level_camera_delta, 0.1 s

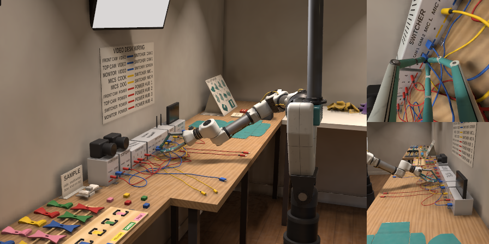R -108 675 2300, -85 47 25, 42 88 -22, 7, tips 0 -15 200, 7 2 200, -5 3 201. Base. Camera 717, 0 22 98, 100 0 0

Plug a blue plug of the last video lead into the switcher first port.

R500500500500502501493t500505499i498496499m503495498
